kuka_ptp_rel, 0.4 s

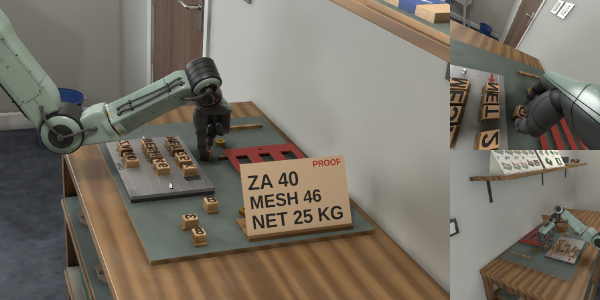R joints 27 28 92 38 -102 -57, 639 -135 50, 2 3 -100, 71 70 3, 23, tips 20 27 148, 20 86 150, 8 53 89, -13 48 80. Torso joints 628. Base. Camera -223 -1646 819, 47 78 -41, 87 -50 5

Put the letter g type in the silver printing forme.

PTP_REL {A1 -0.01, A2 -0.36, A3 -0.77, A4 -0.15, A5 0.89, A6 -0.69}
GRIP(17.4)
SET_thumb({thumb_x 0.2, thumb_y -0.2, thumb_z 0.4})
SET_index({index_x 0.5, index_y 0.1, index_z 1.0})
SET_middle({middle_x -0.9, middle_y -0.1, middle_z -0.2})
